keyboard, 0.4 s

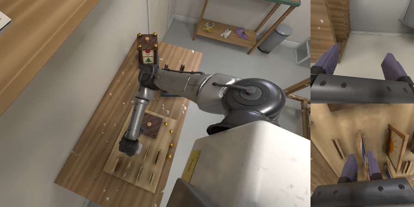R -119 767 28, 0 100 0, 94 0 -34, 24. L -346 574 -460, 0 100 0, -46 0 -89, 94. Base. Head -62 68. Camera 861, 0 93 37, 100 0 0

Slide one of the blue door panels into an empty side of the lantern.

R> d1 f2 w1 x24
